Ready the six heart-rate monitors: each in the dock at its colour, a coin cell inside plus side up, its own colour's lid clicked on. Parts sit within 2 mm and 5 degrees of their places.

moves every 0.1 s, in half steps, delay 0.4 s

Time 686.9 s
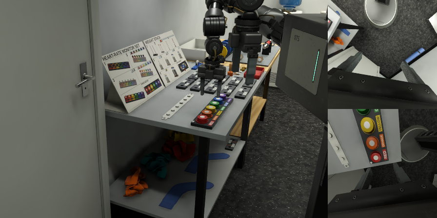C523 R553626591500600500592500461060e560525642 L557570476500600500511500401110e595473427

hold
hold
hold
hold
hold
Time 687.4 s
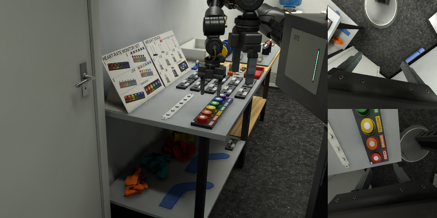C523 R553626591500600500592499460060e560519639 L557570477500600500511500401110e594473427

hold
hold
hold
hold
hold
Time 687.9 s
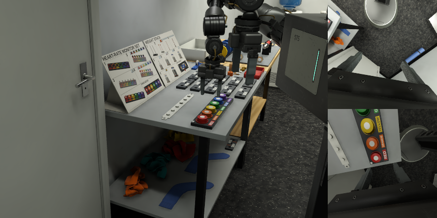C523 R553626591500600500592499460060e560519640 L557570476500600500511500401110e594473427

hold
hold
hold
hold
hold
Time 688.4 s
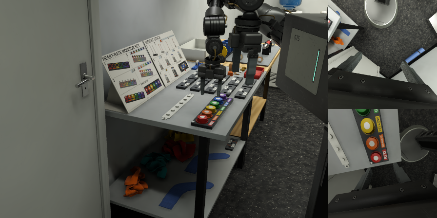C523 R554626591500600500592499460060e560519640 L557570476500600500511500401110e594473427

hold
hold
hold
hold
hold
